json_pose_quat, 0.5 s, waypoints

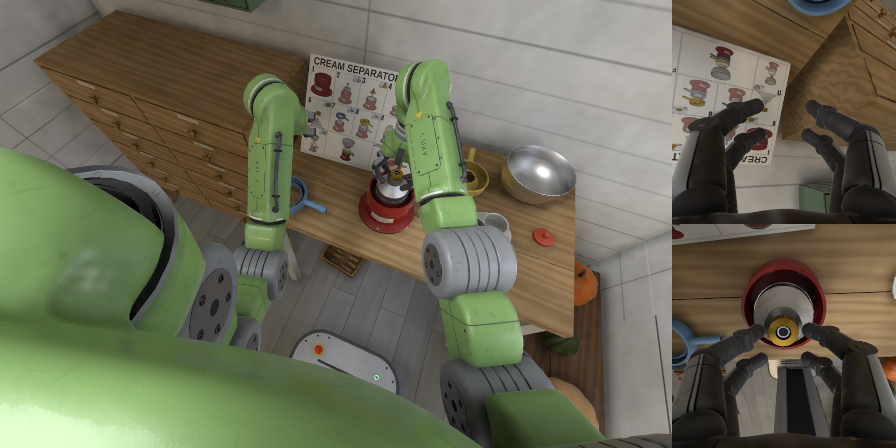R 556 62 179, 0 0 -100, -1 -100 0, 38, tips 18 -27 146, 18 27 146, -18 27 147, -18 -27 146. L 575 355 223, 59 25 -77, -39 92 0, 43, tips 18 29 146, 18 -29 146, -18 -29 147, -18 29 146. Base. Camera 94 27 732, 44 19 -88, 40 -92 0
{"right": {"position": [0.556, 0.062, 0.179], "rotation": [0.001, -1.000, 0.006, -0.002], "gripper": 0.038, "thumb": [0.018, -0.027, 0.146], "index": [0.018, 0.027, 0.146], "middle": [-0.018, 0.027, 0.147], "ring": [-0.018, -0.027, 0.146]}, "left": {"position": [0.575, 0.355, 0.223], "rotation": [0.334, -0.190, 0.921, 0.067], "gripper": 0.043, "thumb": [0.018, 0.029, 0.146], "index": [0.018, -0.029, 0.146], "middle": [-0.018, -0.029, 0.147], "ring": [-0.018, 0.029, 0.146]}, "base": [0.000, 0.000, 0.000]}

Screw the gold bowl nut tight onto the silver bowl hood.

{"right": {"position": [0.559, 0.052, 0.177], "rotation": [0.000, -0.961, -0.278, 0.000], "gripper": 0.039}, "left": {"gripper": 0.042, "index": [0.018, -0.030, 0.146], "middle": [-0.018, -0.028, 0.146], "ring": [-0.018, 0.028, 0.146]}}
